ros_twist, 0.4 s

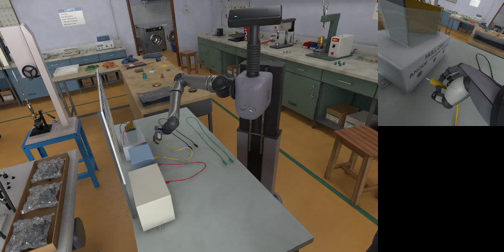R 339 -490 861, 48 -23 -85, -53 -85 -6, 2, tips 15 28 90, 17 47 92, 6 38 53, -8 36 47. Base. Camera 1149 366 1606, -70 -51 -49, -54 84 -10

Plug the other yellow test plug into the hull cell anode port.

twist: {linear: {x: 0.005, y: -0.005, z: -0.005}, angular: {x: 0.01, y: 0.00, z: -0.08}}
gripper: {position: 0.000}
thumb: {thumb_x: 0.000, thumb_y: 0.000, thumb_z: 0.000}
index: {index_x: 0.000, index_y: 0.000, index_z: 0.000}
middle: {middle_x: 0.000, middle_y: 0.000, middle_z: 0.000}
ring: {ring_x: 0.000, ring_y: 0.000, ring_z: 0.000}
cmd_vel: {linear: {x: 0.000, y: 0.000}, angular: {z: 0.000}}
